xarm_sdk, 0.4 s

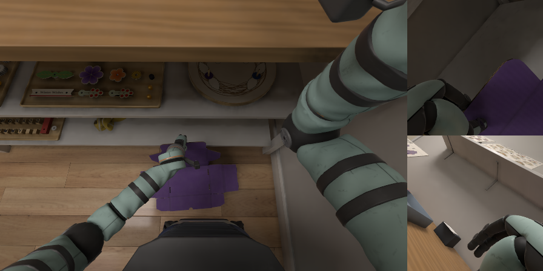R 592 -46 947, 61 35 -71, 61 35 71, 31, tips 13 17 104, 18 61 105, 3 61 105. L 532 85 298, 1 0 -100, -100 3 -1, 0, tips 15 -40 101, 18 -50 107, 4 -49 106. Base. Head 0 40. Camera 331 0 1024, 33 0 -94, 0 -100 0
right.set_servo_cartesian([592.1, -46.1, 947.4, 135.0, 0.0, 119.9])
right.set_gripper_position(327)
right.move_thumb(13.1, 17.3, 104.3)
right.move_index(17.6, 61.0, 105.1)
right.move_middle(3.5, 61.0, 105.2)
left.set_servo_cartesian([532.2, 85.0, 297.6, -179.7, 0.2, -91.4])
left.set_gripper_position(0)
left.move_thumb(14.9, -40.0, 101.5)
left.move_index(17.6, -49.9, 106.9)
left.move_middle(3.9, -49.0, 106.3)
base.move(0.0, 0.0, 0.0)
head.move(0.1, 40.1)

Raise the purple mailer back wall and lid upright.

right.set_servo_cartesian([592.3, -46.0, 947.2, 135.1, 0.0, 119.9])
right.set_gripper_position(332)
right.move_thumb(13.0, 17.4, 104.2)
right.move_index(17.8, 61.6, 105.2)
left.set_servo_cartesian([496.3, 81.2, 347.8, -176.4, 0.1, -91.0])
left.move_thumb(15.7, -55.5, 92.6)
left.move_index(17.1, -41.4, 104.3)
left.move_middle(4.1, -42.5, 103.5)
base.move(-0.1, 0.1, 0.0)
